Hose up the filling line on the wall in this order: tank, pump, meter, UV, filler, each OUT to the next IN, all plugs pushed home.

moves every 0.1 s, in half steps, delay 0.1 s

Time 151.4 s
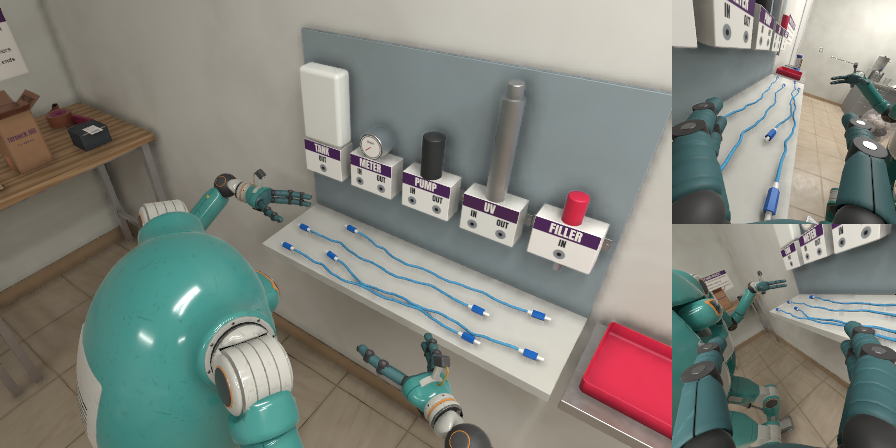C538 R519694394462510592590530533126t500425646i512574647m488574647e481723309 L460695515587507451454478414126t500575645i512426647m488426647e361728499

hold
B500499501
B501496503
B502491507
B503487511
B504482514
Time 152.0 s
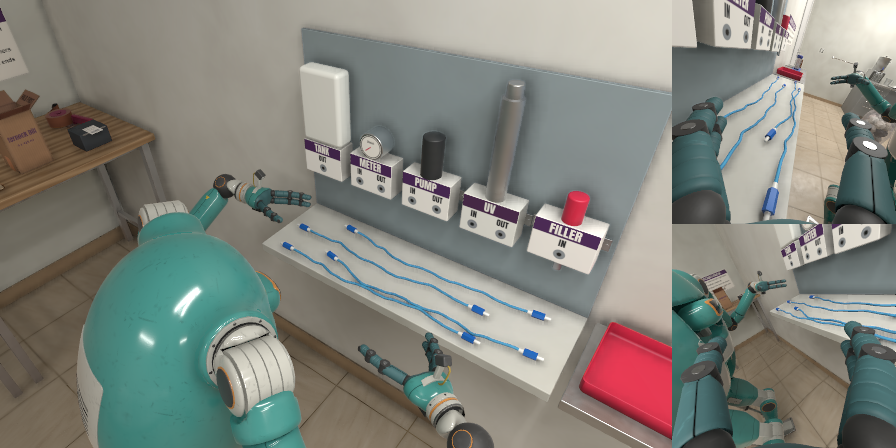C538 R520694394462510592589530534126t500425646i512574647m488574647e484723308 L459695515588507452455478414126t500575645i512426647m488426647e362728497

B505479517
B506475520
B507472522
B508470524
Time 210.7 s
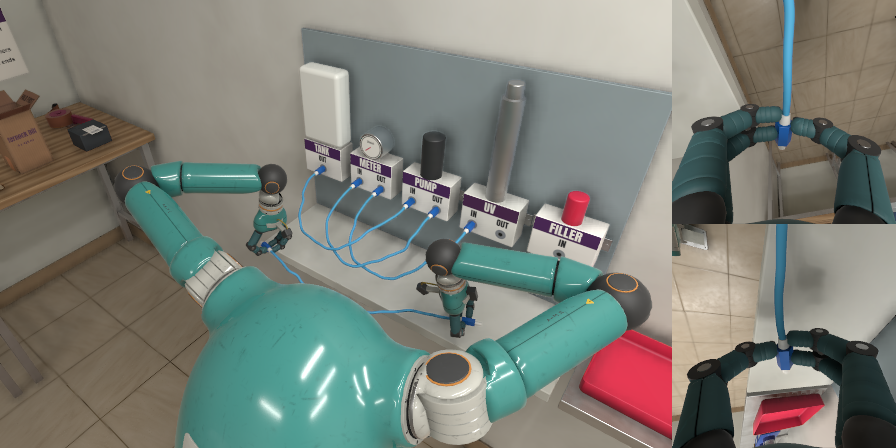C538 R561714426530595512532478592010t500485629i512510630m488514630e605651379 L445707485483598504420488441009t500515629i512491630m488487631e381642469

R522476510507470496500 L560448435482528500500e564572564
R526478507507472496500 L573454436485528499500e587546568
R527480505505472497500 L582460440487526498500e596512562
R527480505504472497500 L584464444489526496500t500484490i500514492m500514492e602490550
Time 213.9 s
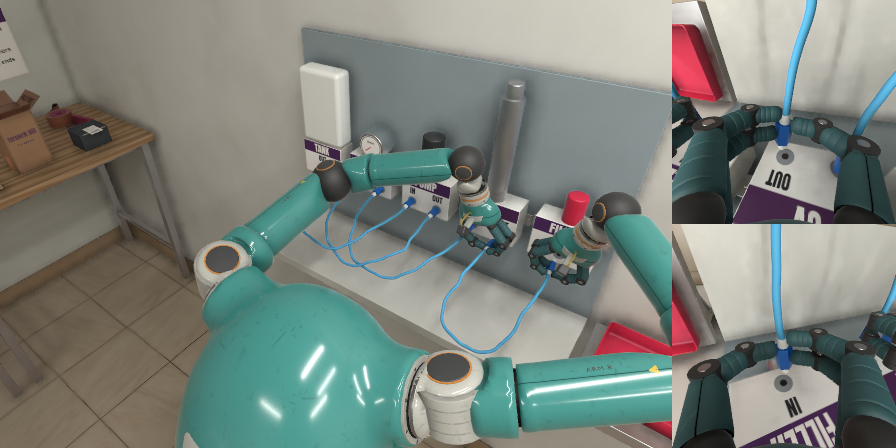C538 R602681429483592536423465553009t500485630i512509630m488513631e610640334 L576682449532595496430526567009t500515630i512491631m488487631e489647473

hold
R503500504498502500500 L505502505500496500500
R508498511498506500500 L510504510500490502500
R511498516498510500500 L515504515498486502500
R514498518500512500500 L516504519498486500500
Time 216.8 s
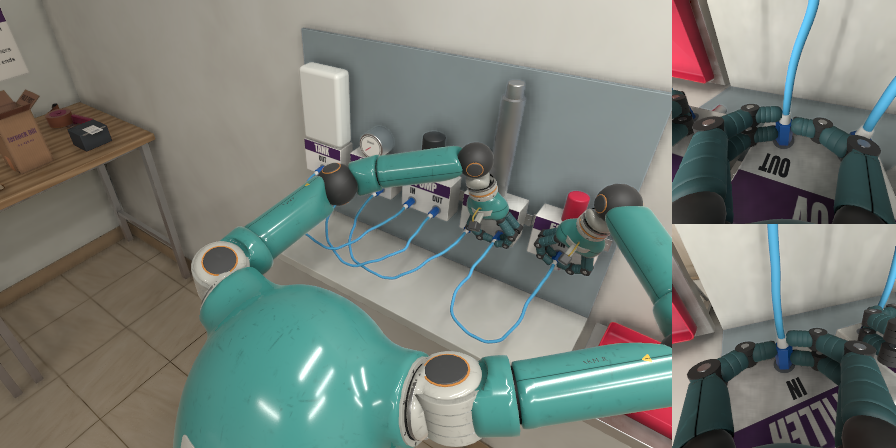C538 R607681436487591539426465557009t500485629i512509630m488513631e611641341 L583683456533594501426525562009t500515630i512491631m488487631e493647470

hold
R508502511500500500500 L508502511500500500500
R505502505i500486492 L506502507i500515491m500515491
R503500504498498500500t500513492i500492494m500490494 L503502504t500487492i500509494m500510494
R500500502t500502498i500502498m500500498 L502500502t500498498i500498498m500500498
R500502502t500494501i500510500m500507500 L502500502t500506501i500490500m500493500
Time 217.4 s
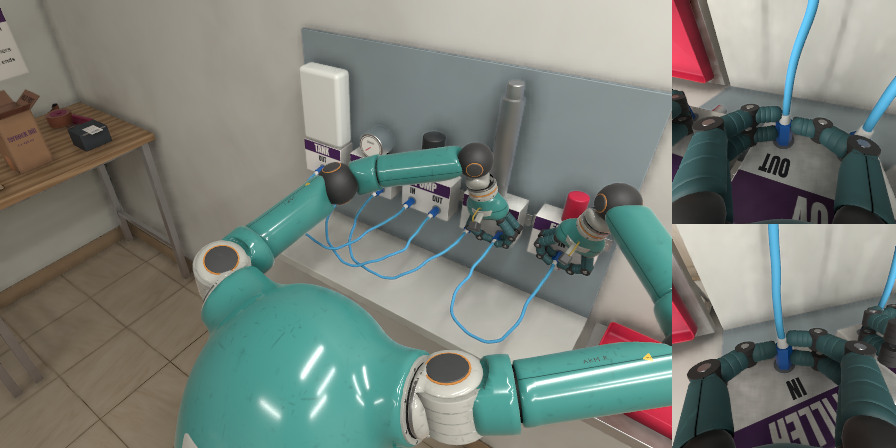C538 R607681436486592538426465557010t500485630i512510630m488513631e611641341 L583683456533594501425525562009t500515630i512490631m488487631e493647470

Rt500493501i500511500m500507500 L502500500t500507501i500489500m500492500
R498500500t500493501i500510501m500507501 L500500498t500507501m500493500
R497500496t500497499i500504500m500503500 L497500496t500503500i500496500m500497500
R496496491i500501500m500501500 L495498495t500500499
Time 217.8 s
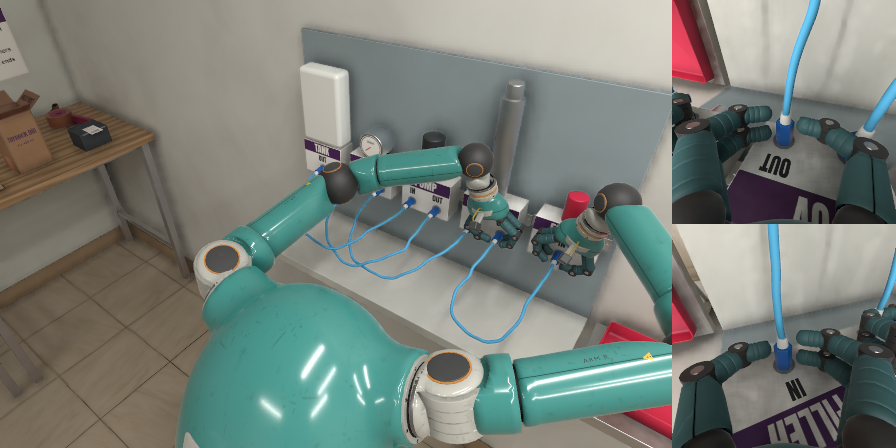C538 R607681436486592538426465557026t500478630i512521630m488520631e611641341 L583683456533594501426525562025t500522630i512480631m488479631e492647470

R493494487 L490496492
R490490480t500501500 L483488485
R484482471t500496500i500504500m500504500 L475480479t500504500i500496500m500497500
R479470457t500488502i500512502m500512502 L463470467t500512501i500488501m500488501
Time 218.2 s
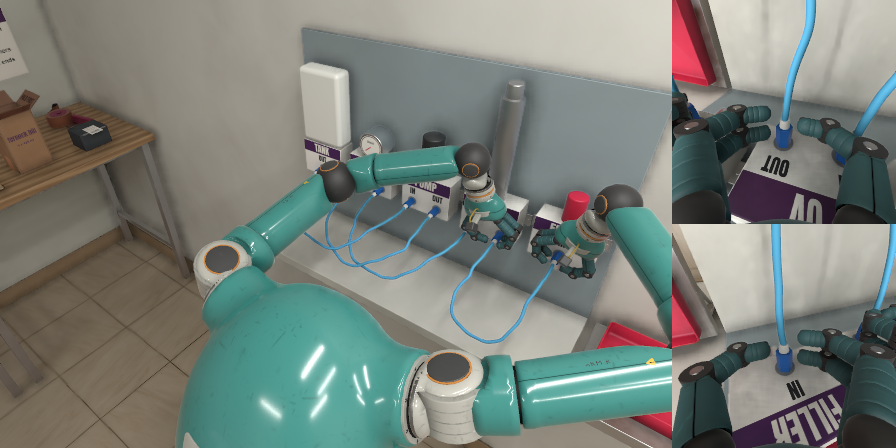C538 R605679432486592538426465557026t500478629i512521630m488521631e611640338 L580681453533594501426526562025t500522629i512479631m488479631e491646471

R472462444t500486505i500514505m500514505 L452462457t500514505i500486505m500486505
R466456432 L444456448e476470513
R460454426500500502500 L440454445
R463458430 L442456449
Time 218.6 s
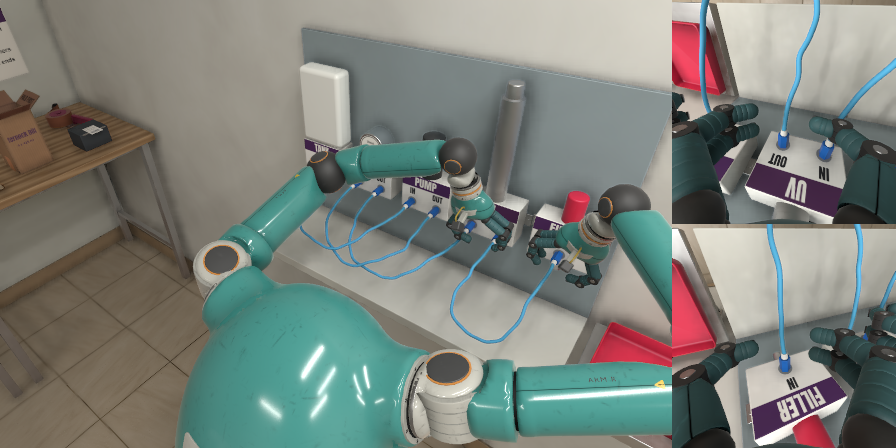C538 R598670419487592538426465557053t500464634i512535635m488534635e608637327 L569672443534594501426526562053t500536634i512466635m488466635e486642474

R470462441 L450460455m500499500
R479474457t500501499 L465474468
R487484474t500499500 L480484480
R494494489t500499500 L490494492
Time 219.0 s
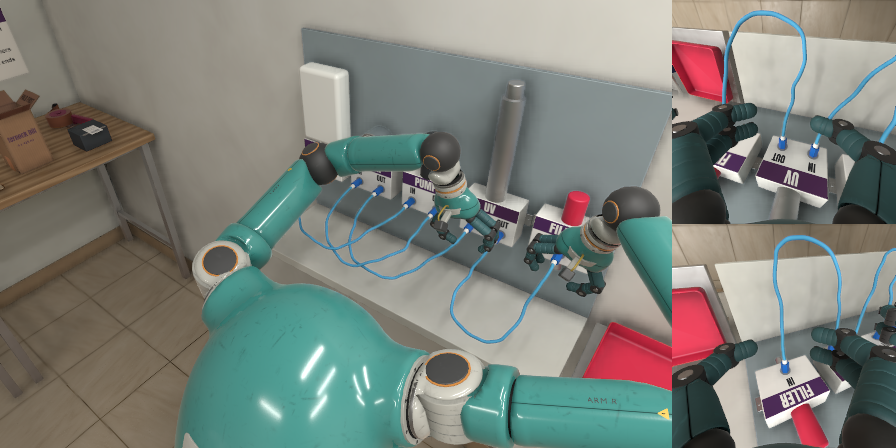C538 R592663407486591538426465557054t500464634i512535635m488535635e604634315 L559665434533594501426526562054t500536634i512465636m488465636e483637475

L498498498
hold
Rt500501500
hold
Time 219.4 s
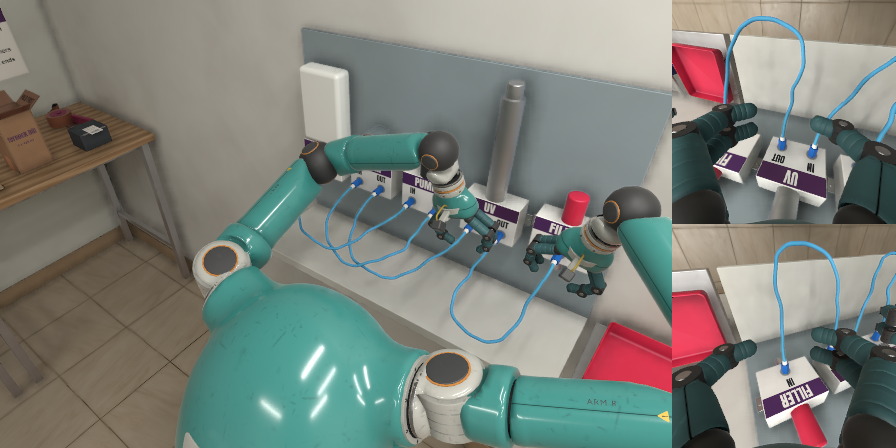C538 R592663407486591538426465557055t500463634i512535635m488535635e603634314 L559664434533594501426525562054t500536634i512465636m488465636e483636475

hold
R500500500
hold
hold
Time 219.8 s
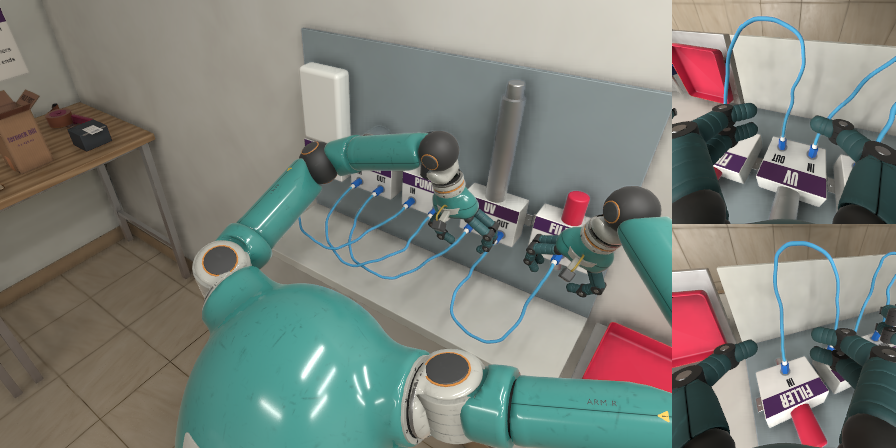C538 R592663407486591538426465557055t500464634i512535635m488535635e603634314 L559664434533594501426525562054t500536634i512465636m488464636e483636475

hold
hold
hold
hold
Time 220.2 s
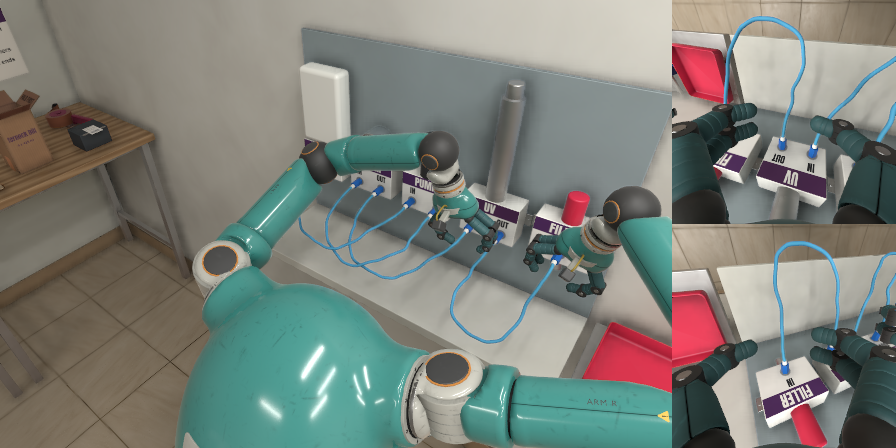C538 R592663407486591538426465557055t500464634i512535635m488535635e603634314 L559664434533594501426525562054t500536634i512465636m488464636e483636475

done
